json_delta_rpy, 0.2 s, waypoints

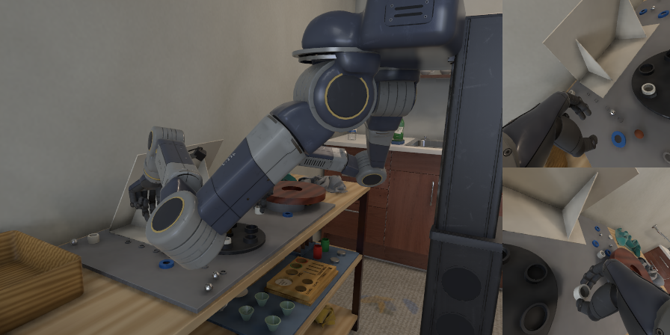R 476 -253 77, -1 0 -100, 78 -63 0, 24, tips 15 28 124, 24 68 125, 7 66 125, -10 42 57, -22 42 51. L 560 134 138, 0 0 -100, -94 34 0, 38, tips 15 -20 124, 24 -73 125, 6 -73 125, -10 -40 66, -21 -39 60. Base. Camera -110 762 455, 51 -83 -20, -85 -52 1

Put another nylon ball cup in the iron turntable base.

{"right": {"position": {"x": 31.1, "y": 40.4, "z": -1.9}, "rotation": {"roll": 0.3, "pitch": -0.6, "yaw": 14.4}, "grip": 0.10, "thumb": {"thumb_x": 0.8, "thumb_y": 10.0, "thumb_z": -2.3}, "index": {"index_x": -0.7, "index_y": -5.1, "index_z": -1.1}, "middle": {"middle_x": -0.2, "middle_y": -4.8, "middle_z": -1.6}, "ring": {"ring_x": -1.0, "ring_y": 0.8, "ring_z": -0.9}, "little": {"little_x": 0.2, "little_y": 0.3, "little_z": -0.2}}, "left": {"position": {"x": 0.0, "y": 0.0, "z": 0.3}, "thumb": {"thumb_x": 0.2, "thumb_y": -0.5, "thumb_z": 0.3}, "index": {"index_x": -0.1, "index_y": 0.6, "index_z": 0.0}, "middle": {"middle_x": 0.0, "middle_y": 0.3, "middle_z": -0.1}, "ring": {"ring_x": 0.0, "ring_y": 0.0, "ring_z": 0.2}, "little": {"little_x": 0.6, "little_y": -0.3, "little_z": -0.8}}, "base": {"forward": -0.1, "left": 0.1, "turn_left": 0.0}}
